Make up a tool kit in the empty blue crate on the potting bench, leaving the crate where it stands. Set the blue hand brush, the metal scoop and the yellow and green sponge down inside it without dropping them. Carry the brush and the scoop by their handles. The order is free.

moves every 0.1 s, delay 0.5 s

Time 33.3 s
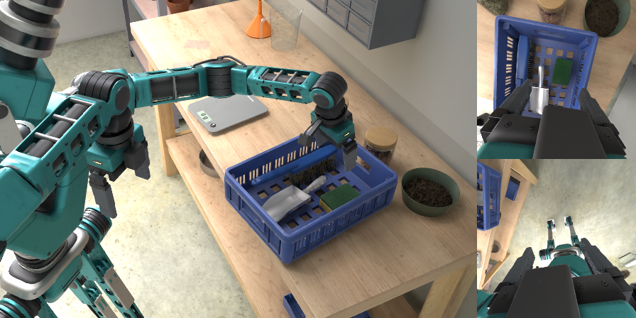C542 R450666409500600500457500410094e419618342 L558705479521597516555502416094e489672512

hold
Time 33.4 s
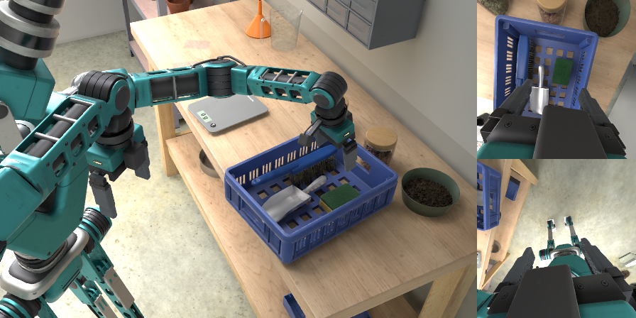C542 R450666409500600500457500410094e419618342 L558705479521597516555502416094e489672512

done
